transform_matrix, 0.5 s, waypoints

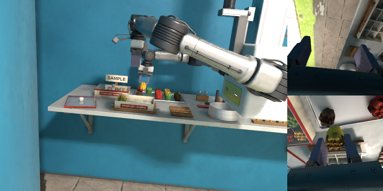R 482 -502 124, 7 0 -100, -100 1 -7, 38. L 513 -71 286, 0 0 -100, 0 -100 0, 94. Base. Camera 443 997 407, 2 -97 -24, -100 -4 8
right matrix: -0.009 -0.997 0.072 0.482 -1.000 0.009 -0.003 -0.502 0.003 -0.072 -0.997 0.124; gripper: 0.038
left matrix: 1.000 0.000 0.000 0.513 0.000 -1.000 0.000 -0.071 0.000 0.000 -1.000 0.286; gripper: 0.094
base: 0.000 0.000 0.000

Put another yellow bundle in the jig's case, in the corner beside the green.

right matrix: -0.012 -0.983 0.182 0.560 -1.000 0.012 -0.004 -0.317 0.001 -0.182 -0.983 0.124; gripper: 0.036
